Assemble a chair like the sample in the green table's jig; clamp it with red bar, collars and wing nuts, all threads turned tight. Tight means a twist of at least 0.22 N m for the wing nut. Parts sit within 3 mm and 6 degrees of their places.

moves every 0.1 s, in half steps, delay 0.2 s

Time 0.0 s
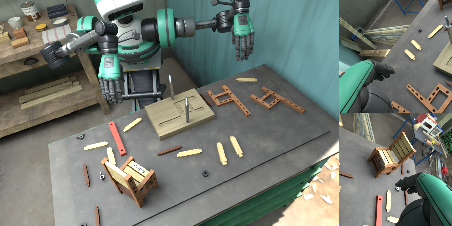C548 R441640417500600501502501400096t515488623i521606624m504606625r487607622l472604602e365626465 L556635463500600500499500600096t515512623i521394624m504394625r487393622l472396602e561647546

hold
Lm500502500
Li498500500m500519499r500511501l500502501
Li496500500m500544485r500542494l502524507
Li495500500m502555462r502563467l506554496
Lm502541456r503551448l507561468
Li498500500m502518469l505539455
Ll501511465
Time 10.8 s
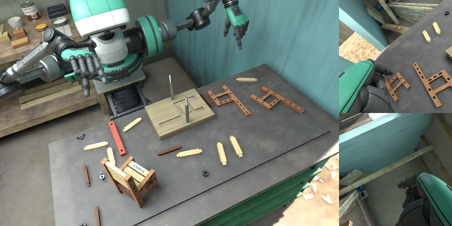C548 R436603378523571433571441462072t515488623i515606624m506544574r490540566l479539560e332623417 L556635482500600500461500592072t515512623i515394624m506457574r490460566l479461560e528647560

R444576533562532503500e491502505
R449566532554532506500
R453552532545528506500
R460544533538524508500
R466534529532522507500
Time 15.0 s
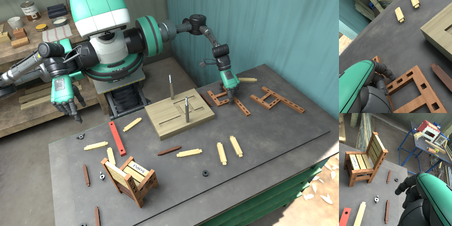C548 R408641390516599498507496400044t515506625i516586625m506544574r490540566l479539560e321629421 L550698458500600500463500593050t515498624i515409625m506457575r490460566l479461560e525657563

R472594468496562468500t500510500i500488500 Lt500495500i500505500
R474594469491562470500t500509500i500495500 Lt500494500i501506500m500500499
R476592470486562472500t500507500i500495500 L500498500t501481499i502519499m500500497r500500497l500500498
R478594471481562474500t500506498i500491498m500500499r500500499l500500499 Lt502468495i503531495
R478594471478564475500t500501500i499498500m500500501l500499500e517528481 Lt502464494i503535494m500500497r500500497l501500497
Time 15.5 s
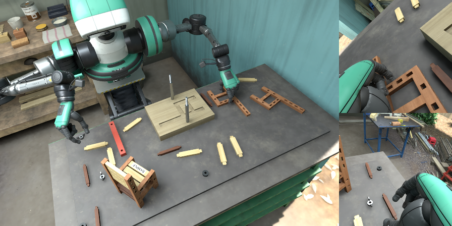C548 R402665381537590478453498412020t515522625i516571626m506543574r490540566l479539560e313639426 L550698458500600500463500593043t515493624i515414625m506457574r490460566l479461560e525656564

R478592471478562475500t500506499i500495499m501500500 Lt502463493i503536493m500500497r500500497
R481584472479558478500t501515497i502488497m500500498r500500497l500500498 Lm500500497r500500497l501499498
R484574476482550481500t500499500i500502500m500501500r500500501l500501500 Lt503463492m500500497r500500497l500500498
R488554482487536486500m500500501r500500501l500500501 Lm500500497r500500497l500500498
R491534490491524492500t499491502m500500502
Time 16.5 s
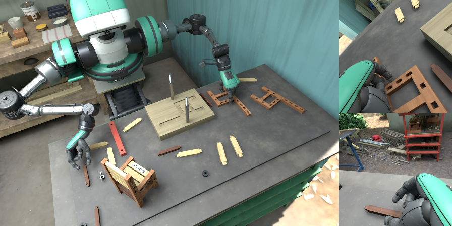C548 R395694370528570435408500461016t515525624i516568625m506544575r490540566l478539560e322652419 L550698458500600500463500593040t515491624i513415625m506456565r491459557l479459553e525656563

R500500500 L495460502500504500500
L474450510500518500500m500499499r500499499
L449448517500536500500
L428454525500552500500
L415458531499562502500
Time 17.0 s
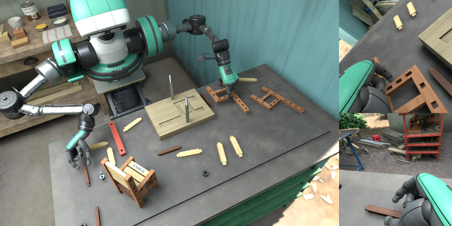C548 R395694370528570435408500461016t515525625i516568625m506544575r490540566l478539560e322652419 L547690459500600500471500596041t515491624i513415625m506455563r490458556l478459551e525657564

L411462534499566502500
L412462527499568502500
L417462510502568501500t501464492r500499500
L426462490502568501500
L438464462501568503500
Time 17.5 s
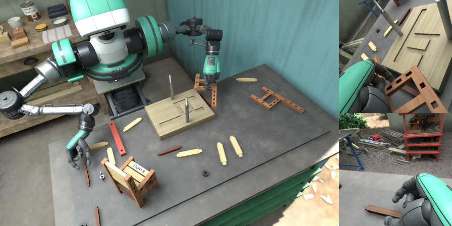C548 R395694370528570435408500461016t515525625i516568625m506544575r490540566l478539560e322652419 L528681466501600499519500598041t515491624i513415625m506455562r490458556l478459551e521662567

L447464440499566502500
L451464427499566502500
L453468423500564500500
L453490423500560500500
L452518425499552502500e517430396
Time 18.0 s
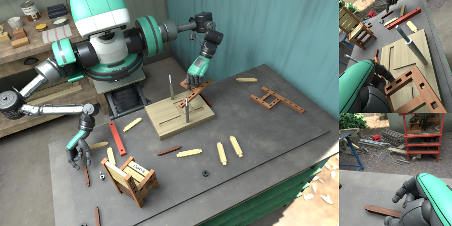C548 R395694370528571435408500461016t515525625i516568625m506544575r490540566l478539560e322652419 L513672456501600500571500571041t515491624i513415625m506455562r490457556l478459551e533648551

L456556440499532502500e508466421
L463582455499514502500t501464493e505494448
L476578474
L484554487498500499500
L492526494
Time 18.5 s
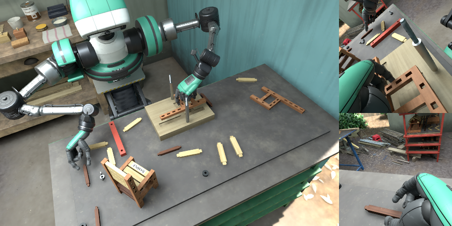C548 R395694370528571435408500461016t515525625i516568625m506544575r490540566l478539560e322652419 L501679439500600501592500540041t515491624i513415625m506455562r490457556l478459551e537633528

hold
hold
hold
L502500501
L503504503500502500500
L502508505500504500500
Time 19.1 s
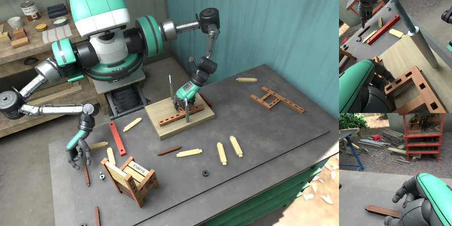C548 R395694370528571435408500461016t515525625i516568625m506544575r490540566l478539560e322652419 L499687437500600500592500540041t514491624i513415625m506455562r490457556l478459551e537633525

L502508505
L501504503
L502504501
L500506500
L500506500t501464493i506537492
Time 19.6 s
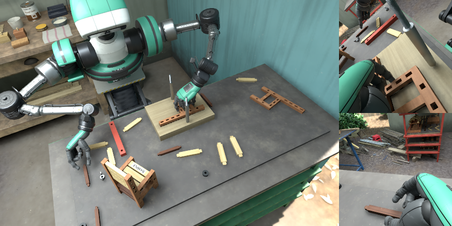C548 R395694370528571435408500461016t515525625i516568625m506544575r490540566l478539560e322652419 L500688438500600500592500538041t514491624i513415625m506455562r490457556l478459551e537634526

L500506500
L500504500
L500498500
L499498502
hold
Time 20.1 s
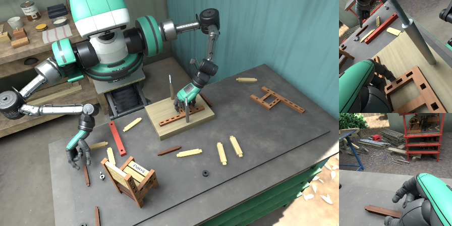C548 R395694370528571435408500461016t515525625i516568625m506544575r490540566l478539560e322652419 L500690438500600500592500539041t514491624i515415625m506455562r490457556l478459551e537634526

hold
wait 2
Lt501466494i503535493
Lt500483499i501517499
L499500502t500501500i500500501
Li500499500
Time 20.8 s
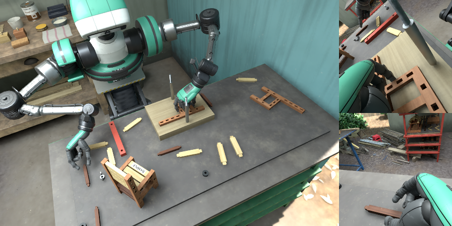C548 R395694370528571435408500461016t515525625i516568625m506544575r490540566l478539560e322652419 L500690438500600500592500539041t514491624i516415626m506455562r490457556l478459551e537634526

Lt500501500i500499500
Lt500501500i501498500
Lt500503500i501497500
Lt500509500i500491500m500501505r500500503l501502502
Lt501507500i500489499m500501506r500502506l500502505
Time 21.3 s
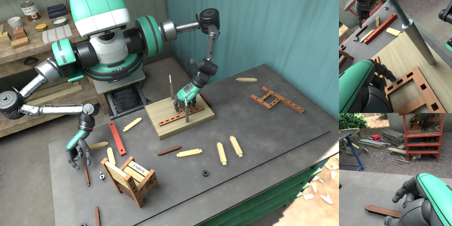C548 R395694370528571435408500461016t515525625i516568625m506544575r490540566l478539560e322652419 L500690438500600500592500538046t514494624i515412626m506455562r490457556l478459551e537634526

Li500494500m500500506r500501504l500502505
Lt501500500i500501500m500500506r500503504
Li499504500m500501505r500502504
Lm500501504l501500502
L497486503
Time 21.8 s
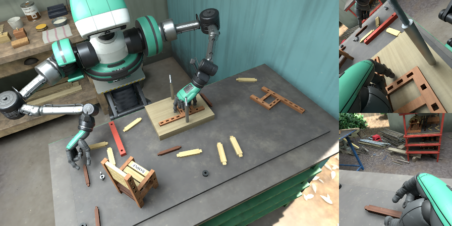C548 R395694370528571435408500461016t515525625i516568625m506544575r490540566l478539560e322652419 L500690438500600500592500538057t515502624i516403626m506455570r490459561l478461556e537634526

L492466509m500500501r500499502l500500503
L508446523504486502500t500494500i500506500m500500501l500500502
L536438537507466505500t500488500i500511500
L560444543509448508500t499488500i500512500
L567458542510438511500t499489500i500512500
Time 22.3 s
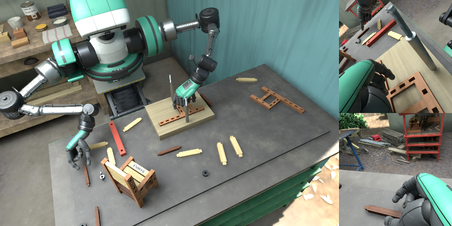C548 R395694370528571435408500461016t515525625i516568625m506544575r490540566l478539560e322652419 L499685439500600500592500539055t515501624i515406625m506456574r490460566l479461559e537634528

L557480534510434513500t500490500i500512500
L542502523506432516500t500490500i500512500
L530516517505432518500t500491500i500505500
L528520516505432518500t500496500i500503500
L527520518504432515500t501493499i501511498m500500499r500500499l500500499e472544553
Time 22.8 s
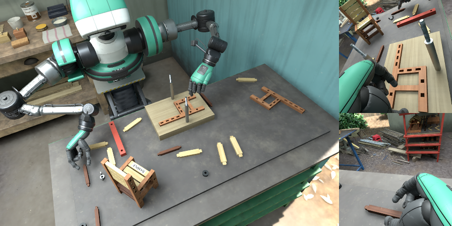C548 R395694370528571435408500461016t515525625i516568625m506544575r490540566l478539560e322652419 L513676449488599505558503582026t515482625i515427626m506457574r490459566l479461559e534645547

L525520517504432515500t500499500i500503500m500499500r500501500l501500500
L525522517504432517500t501494499i501505499m500499500
L525520517504432517500t501484496i502513496m500500498r500500498l500499498
L523520517504436515500t500499500i500498500m500500501r500499500l500500501
L520518515503444514500l500500501
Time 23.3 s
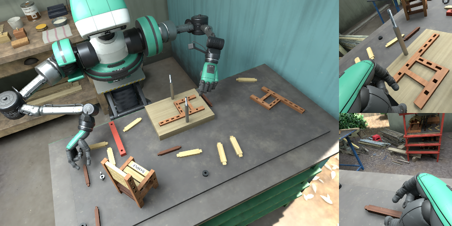C548 R395694370528571435408500461016t515525625i516568625m506544575r490540566l478539560e322652419 L519680452474596497507505600015t515475624i515434625m506456574r490460566l479461559e527656560

L515526511502460510500t499509502r500500501
L508536508502478505500
L503534503501490503500
hold
Li499500500
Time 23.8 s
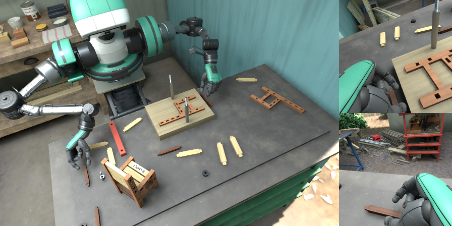C548 R395694370528570435408500461016t515525625i516568625m506544575r490540566l478539560e322652419 L524686455466593485460500592015t515474624i516432625m506456575r490459566l479461560e520662568

hold
hold
L499508497
L501522494501502498500e504488500
L501530494
L499530497500502500500
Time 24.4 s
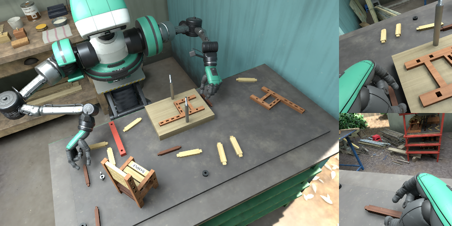C548 R395694370528571435408500461016t515525625i516568625m506544575r490540566l478539560e322652419 L524690456466593484458500591016t515475624i515432625m506456575r490460566l479461560e520662568

L504528502
L511522505
L519514511
L527504514
L532500516
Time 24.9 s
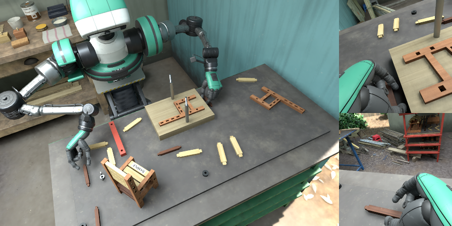C548 R395694370528571435408500461016t515525625i516568625m506544575r490540566l478539560e322652419 L525697455466593485459500591016t515475624i515432625m506456575r490460566l479461560e520661569

L535498515
L531494514
L524488510
L513478506
L502470501
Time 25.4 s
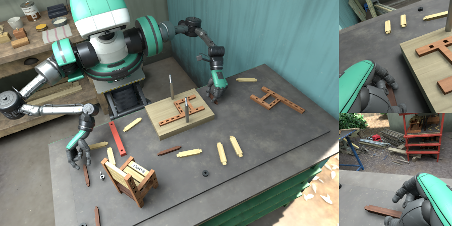C548 R395694370528570435408500461016t515525625i516568625m506544575r490540566l478539560e322652419 L533697458466593485459500591016t515475624i515432625m506456575r490460566l479461560e518663570

L496474498
hold
L498496499
hold
hold
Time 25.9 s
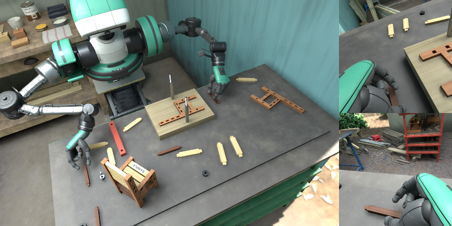C548 R395694370528570435408500461016t515525625i516568625m506544575r490540566l478539560e322652419 L534693459466593485459500591016t515475624i515432625m506456575r490460566l479461560e519663569

hold
R498510499 L497486492t500504500i500496500
R496522498 L492472477499504502500i500495500
R496528498 L482468442498510504500
R497526497500498500500t500504500i499499500 L472472409499514508500
R499524497t500506500i499497500 L465474389498516510500
R498520499t500506500 L463476384496516509500
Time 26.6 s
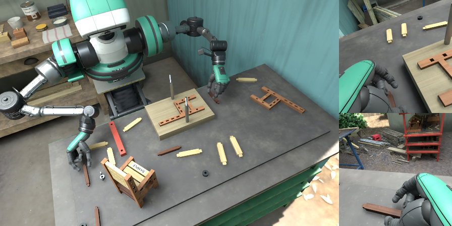C548 R394697370528570435408500461016t515525625i516568625m506544575r490540566l478539560e322653419 L532688454464592485462500593022t515478624i515428625m506456575r490460566l479461560e523660565

R500510500t500505500i500496500 L461478383496516509500
Rt499505500i500496500 L461484383497516507500e534418386
R500504500t499505500i500496500 L461498383496512505500e521434381
Rt499505500i501495500 L460514380496508505500e509454378
Rt499506500i501495500 L460524382496506505500e497462377
